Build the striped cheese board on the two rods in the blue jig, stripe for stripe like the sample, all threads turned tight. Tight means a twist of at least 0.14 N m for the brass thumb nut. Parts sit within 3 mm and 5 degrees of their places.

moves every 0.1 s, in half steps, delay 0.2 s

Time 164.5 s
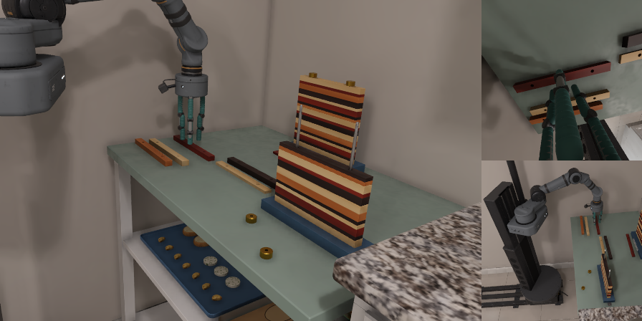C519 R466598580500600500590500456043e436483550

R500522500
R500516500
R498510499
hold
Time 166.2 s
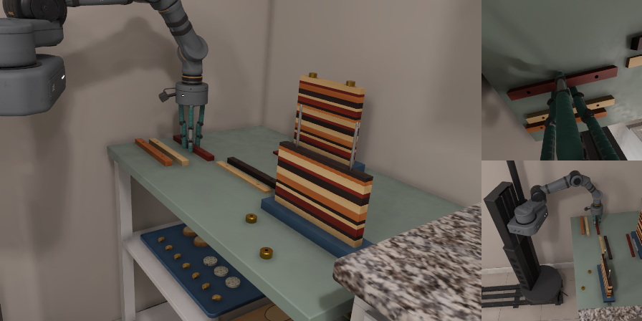C519 R466604580500600500590500456032e438487551

R508430486500500500500
R518422471
R532426449
R542434432
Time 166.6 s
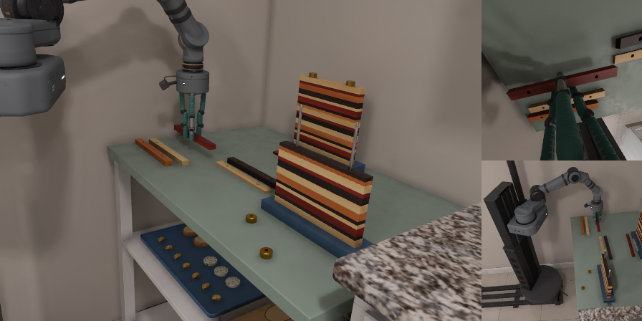C519 R468592578501600501590500456032e436480549

R548438426
R547438428
R547438428
R546438425
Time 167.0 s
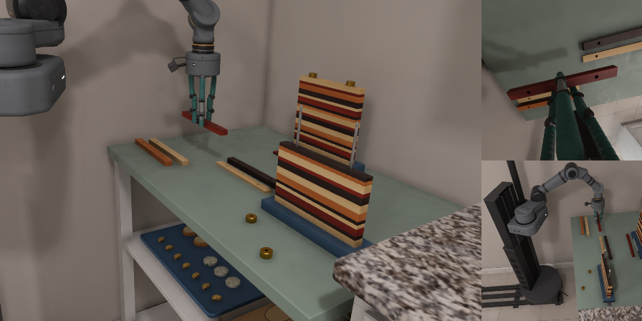C519 R477577564500600501590500456032e439467538

R546438425
R548438426
R547440428
R547440428
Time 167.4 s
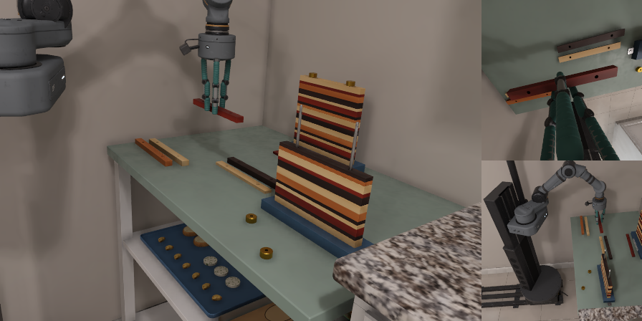C519 R487563547500600501590500456032e443458526

R547438428
R547438428e515486457
R548440426
R546444425
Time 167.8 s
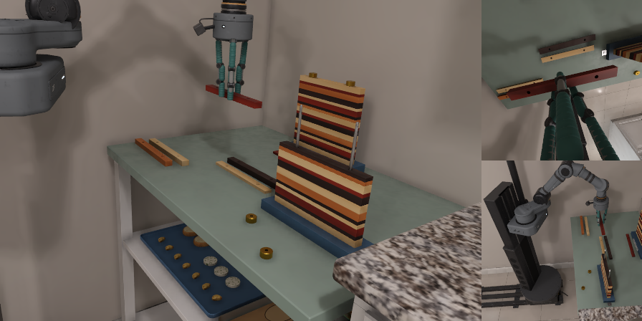C519 R498549531500600500590500457032e446451515

R551450421
R553458418500498500500
R555468414
R556478413
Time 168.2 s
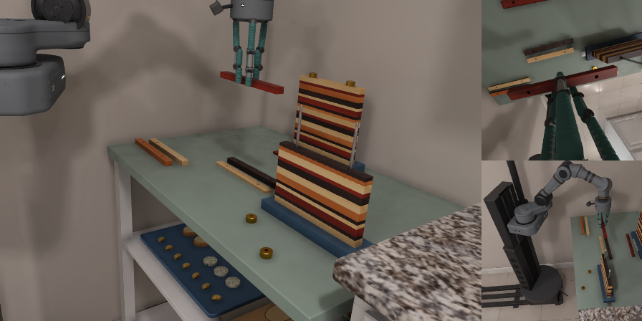C519 R509537514500600500590500457032e451449505

R556488413
R557496411500500500490
R558500409
R558500409
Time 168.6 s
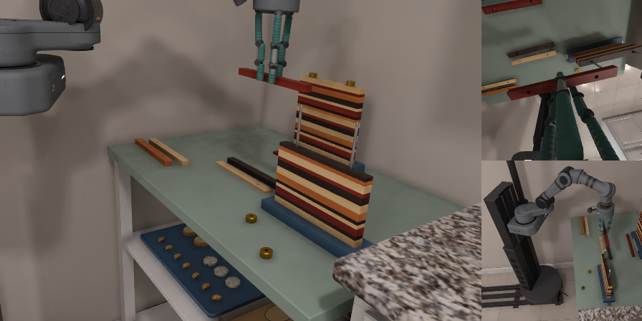C519 R521533494500600500590500457032e461451493

R557500411
R557500411
R557500411
R555500414
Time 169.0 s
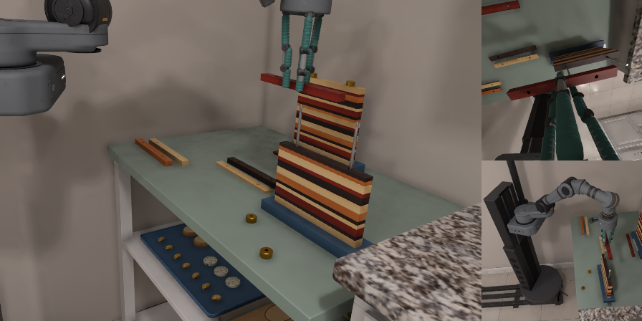C519 R534533474499600500590501457032e474457479

R545500431
R532500452
R516500477
R506500494
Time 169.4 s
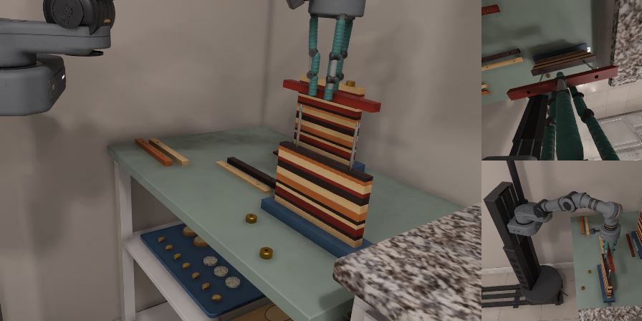C519 R544533457499600500590501457032e486467464

hold
hold
R494512494
R489526491498500499500e485488517
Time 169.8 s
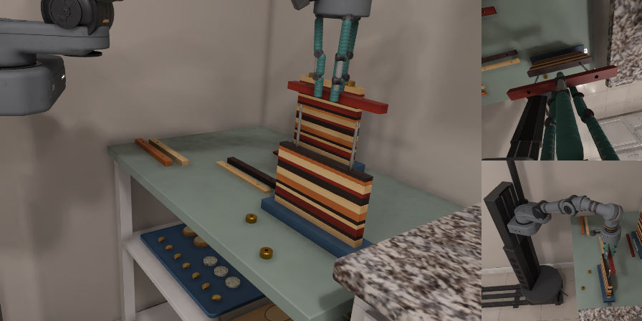C519 R546533456500600500590500457032e488471461

R490528496
R496524502
R500524500
R501528498
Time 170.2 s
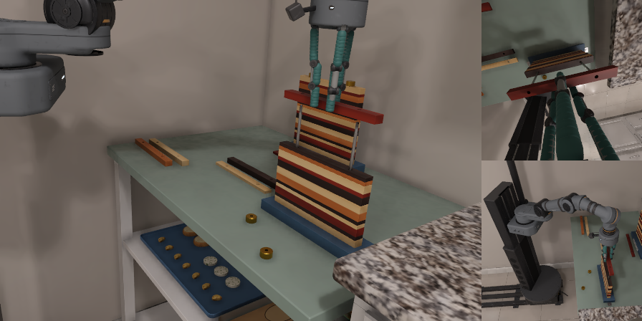C519 R544538455501600500590499457032e486469463

R500524500
R499516502
R500508500
hold
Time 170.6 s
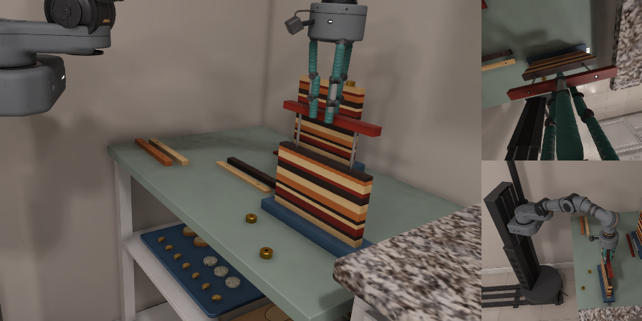C519 R544544455500600500590499457032e486470464

hold
hold
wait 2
R500524500502498501500
R500548500
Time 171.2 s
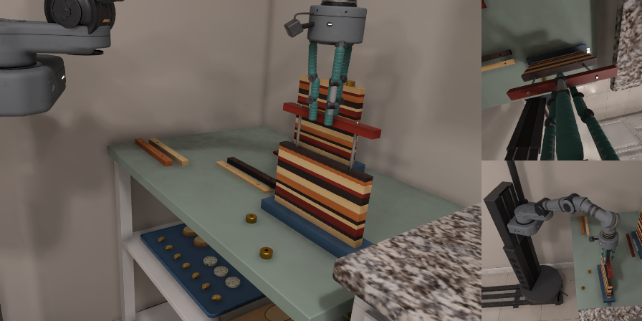C519 R544544455501600499590499457032e486471464

R500568500
R499574502
R499558502
R500532500
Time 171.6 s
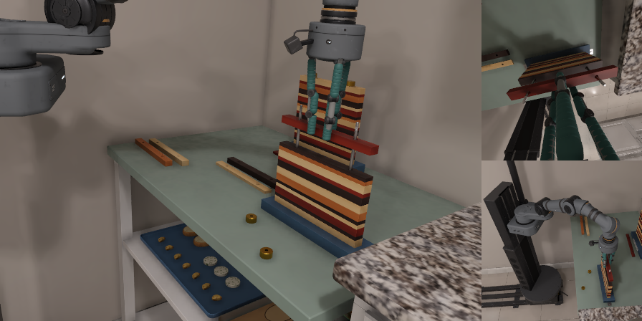C519 R544553455500600500591500458032e487474464

R498512499
hold
R500500500
hold
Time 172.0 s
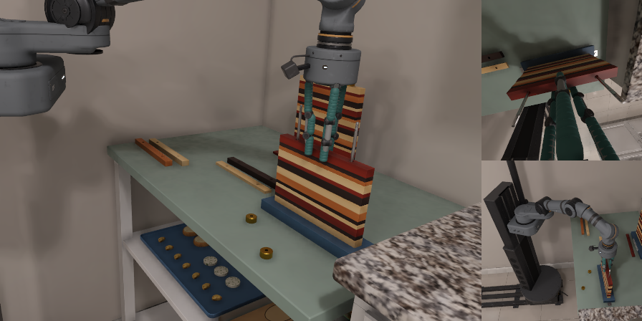C519 R544562455500600500591500458032e487477465

hold
R500500500500500500510
R500500500500500500506
hold
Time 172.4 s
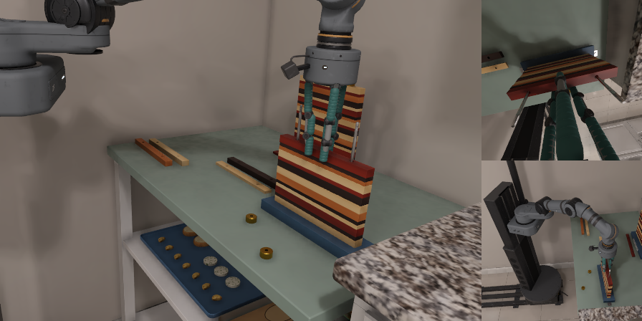C519 R544562455500600500591500458032e487477465

hold
hold
hold
R500476500
R500448500
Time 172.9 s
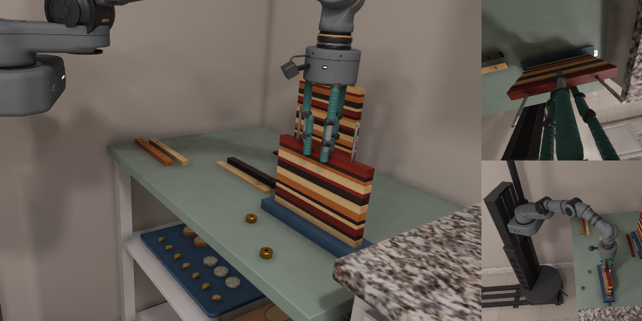C519 R544562455500600500591500458038e487477465

R500420500
R499404502
R493400512
R483406527501500503500
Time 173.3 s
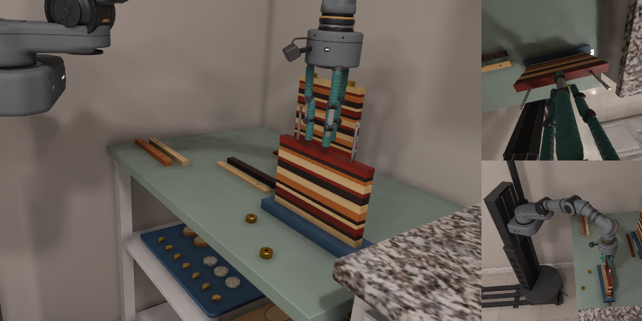C519 R544552455501600500591499458038e486473465

R470430557e475464536
R458458580e459460562
R450486596
R448508595499502502500
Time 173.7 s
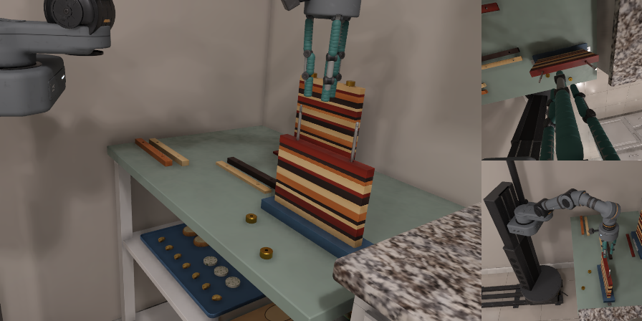C519 R541532461500600500591500458038e482464467

R451528587
R454544582
R457560577
R461570570
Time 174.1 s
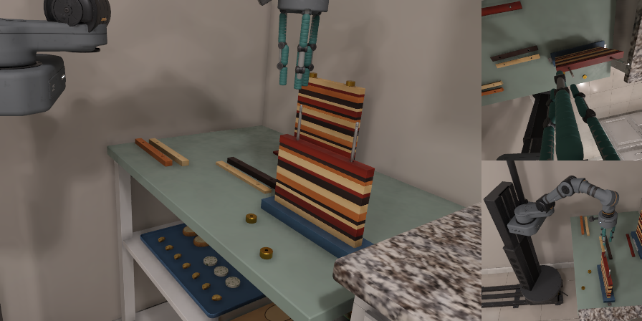C519 R530533481500600500590500457038e471456483

R466576563
R468580560
R468582560
R468580560e490532543
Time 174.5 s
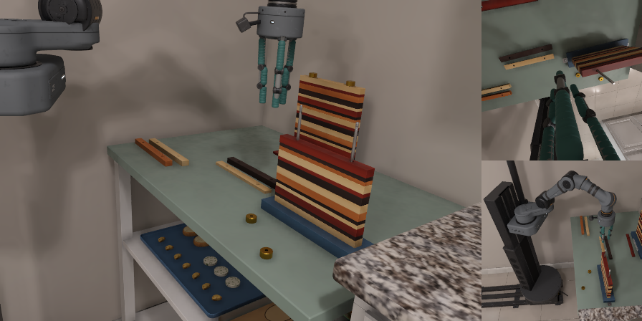C519 R521548497500600500590500457038e466457494

R468580560
R468580560501502498500
R468580560
R469582558
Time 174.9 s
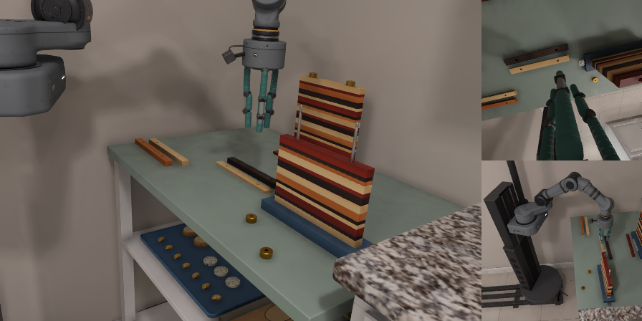C519 R514566510499600500590501457038e464463504

R471584555500500500500
R474582545
R486568527
R494550510
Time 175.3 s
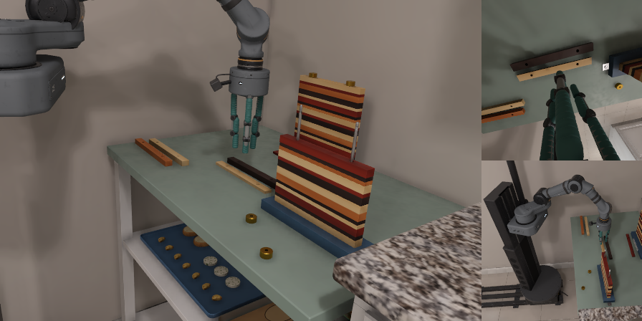C519 R507585523499600500590501456038e464473513

R500526500
hold
hold
hold
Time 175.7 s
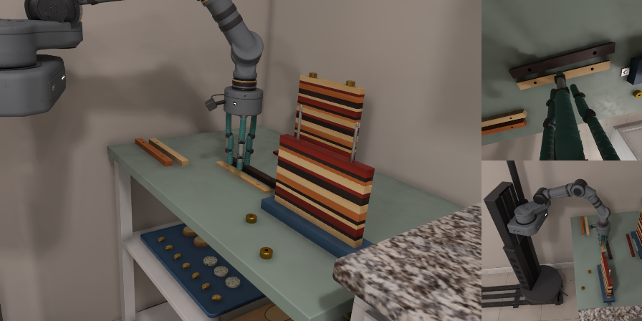C519 R505596527499600500590501456038e466480516

R503510495
R505522491
R504526493501500498500
R501524498e500522500
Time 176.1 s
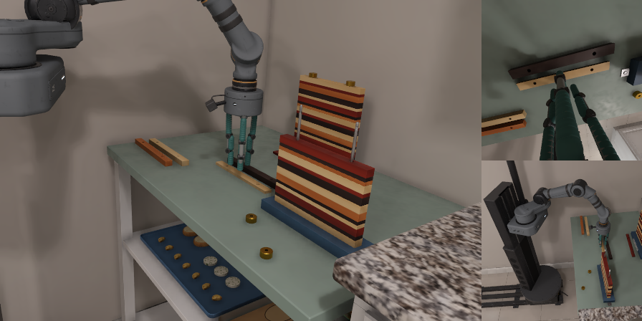C519 R506597526500600500590500456038e466481516

R498522499
R498518499
R500510500
hold
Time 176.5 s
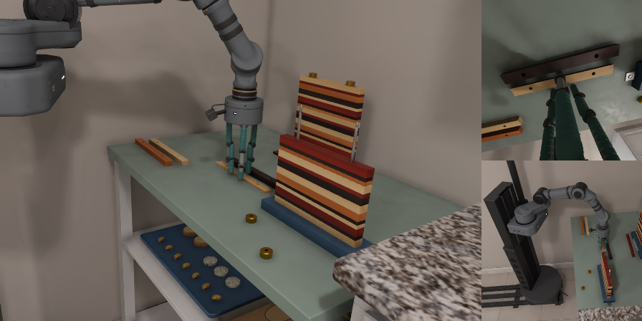C519 R506603525500600500590500456038e467485515

hold
R500498500500498500487
hold
hold
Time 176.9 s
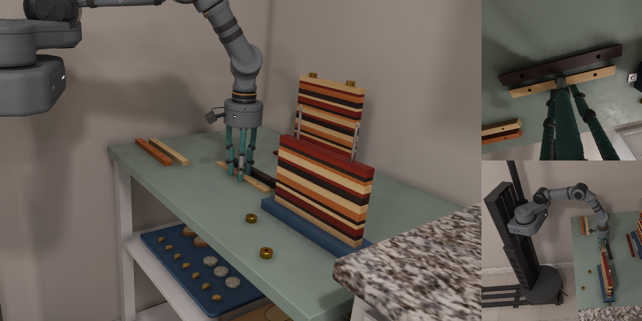C519 R506604525500600500590500456038e467486515

hold
hold
hold
R500500500500502500490
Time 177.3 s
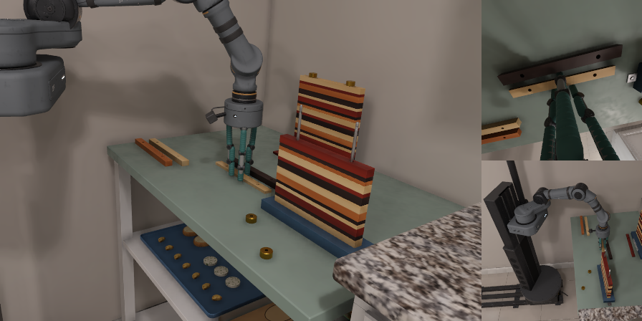C519 R506604525500600500590500457033e468486515

hold
hold
hold
hold
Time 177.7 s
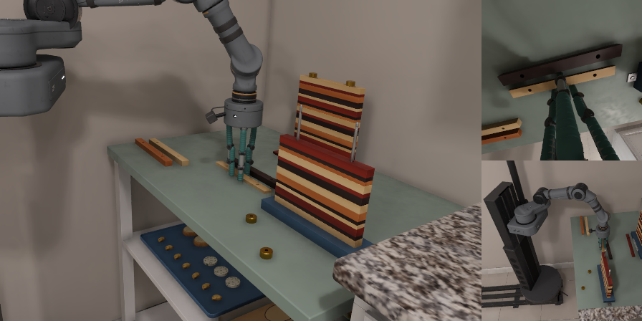C519 R506604525500600500590500456032e468486515

hold
R500478500
R501450498497500501500
R503426495
R507414488
R515406476
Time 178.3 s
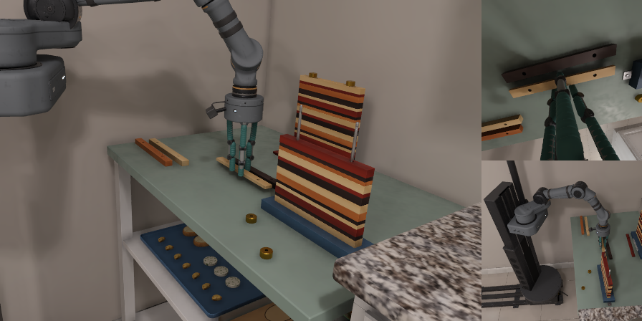C519 R506598525501600500590499456032e466482515

R519404465
R521404462501498503500
R521404462
R521404462
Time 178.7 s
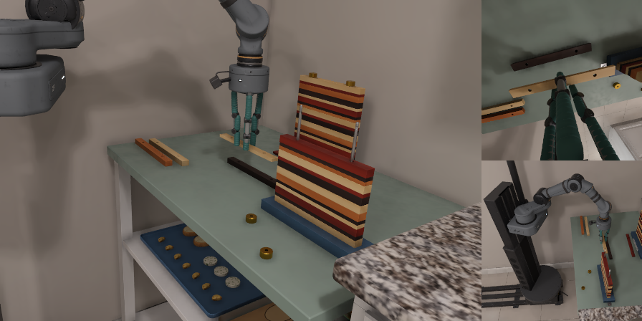C519 R509578520501600499590499456032e463468511

R521404462e489466472
R524404461500500500500
R525406459
R529412452
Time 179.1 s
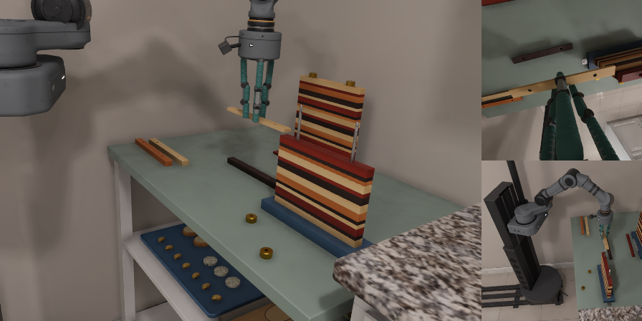C519 R513557512500600500590500457032e461458504

R534420441
R541436429
R548456419
R553478410
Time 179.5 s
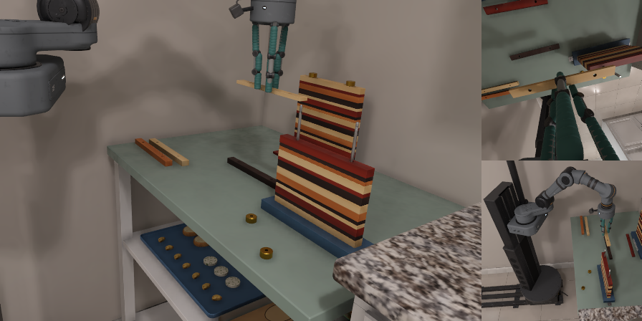C519 R519537501500600500590500457032e462453496

R555494407
R555504407
R553508406
R552508408501498498500
